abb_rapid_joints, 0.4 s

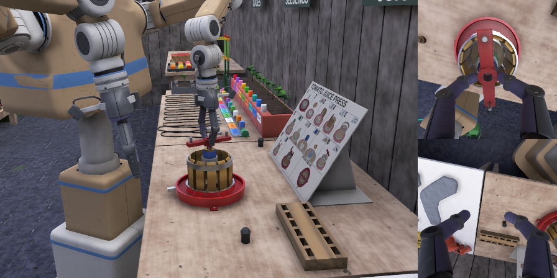R joints 119 52 -115 124 -73 2 33, 375 -322 255, 21 2 -98, -59 80 -11, 56, tips 0 -37 146, 0 36 146. L joints 106 5 -118 107 -61 8 -31, 332 98 175, 0 0 -100, 75 -66 0, 26, tips 0 22 146, 0 -20 146. Torso joints 592. Base. Camera 802 -898 533, -40 86 -31, 91 42 -2
T_ROB_R: MoveAbsJ [118.5,52.1,-115.3,123.8,-73.1,1.7,32.6], vmax, fine, tool0;
T_ROB_R: g_MoveTo 56.2;
T_ROB_R: Set_thumb [0.0,-36.6,145.8];
T_ROB_R: Set_index [0.0,36.2,146.4];
T_ROB_L: MoveAbsJ [106.4,4.7,-117.5,106.6,-60.6,7.8,-31.1], vmax, fine, tool0;
T_ROB_L: g_MoveTo 26.0;
T_ROB_L: Set_thumb [0.0,22.1,145.6];
T_ROB_L: Set_index [0.0,-20.5,146.5];
Set_torso [591.6];
Set_base [0.0,0.0,0.0];

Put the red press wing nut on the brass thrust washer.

T_ROB_R: MoveAbsJ [118.6,52.1,-115.3,123.8,-73.1,1.8,32.6], vmax, fine, tool0;
T_ROB_R: g_MoveTo 56.7;
T_ROB_L: MoveAbsJ [109.7,3.2,-122.2,107.4,-55.2,9.7,-72.7], vmax, fine, tool0;
T_ROB_L: g_MoveTo 11.0;
T_ROB_L: Set_thumb [0.0,8.7,140.9];
T_ROB_L: Set_index [0.0,-1.6,140.1];
Set_base [0.0,0.1,0.0];
